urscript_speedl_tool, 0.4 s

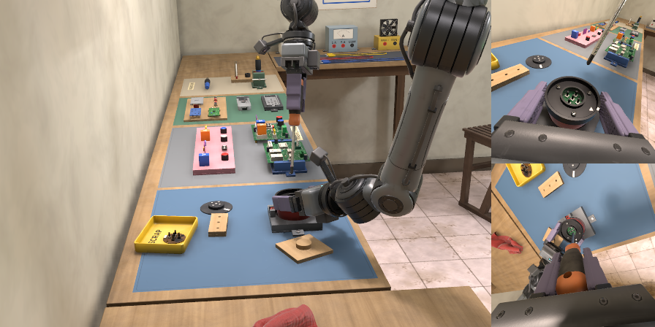R 95 311 1240, -8 93 -37, 29 38 88, 33. L 87 487 1152, -48 31 82, 86 0 51, 81. Base. Camera 544, -1 33 94, 100 4 0

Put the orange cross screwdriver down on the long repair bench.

speedl(in_tool([0.054, 0.149, 0.038, 0.56, 0.46, -0.99]), a=5) # right
rq_move(202) # right
speedl(in_tool([0.000, 0.000, 0.000, 0.00, 0.00, 0.00]), a=5) # left
rq_move(60) # left
set_base([0.000, 0.000, 0.000])
